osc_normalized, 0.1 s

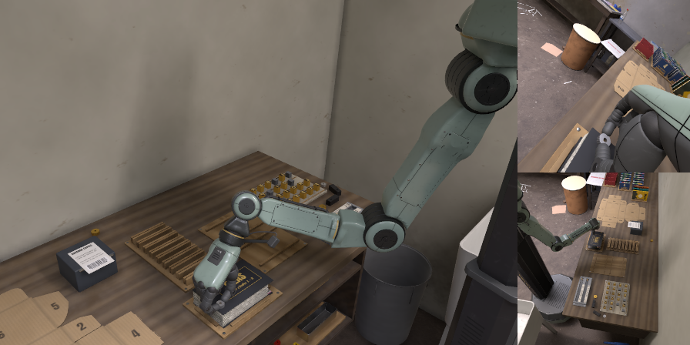R 315 497 50, 0 -1 -100, -29 96 -1, 5, tips 22 38 128, 24 71 130, 8 54 76, -13 50 69. Base. Camera -426 928 899, 71 -52 -48, -57 -82 3

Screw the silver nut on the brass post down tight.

[0.001, -0.002, 0.003, 0.003, 0.002, -0.206, 1.00, 0.000, 0.000, 0.000, 0.000, 0.000, 0.000, 0.000, 0.000, 0.000, 0.000, 0.006, -0.002, 0.000, 0.000, 0.000]
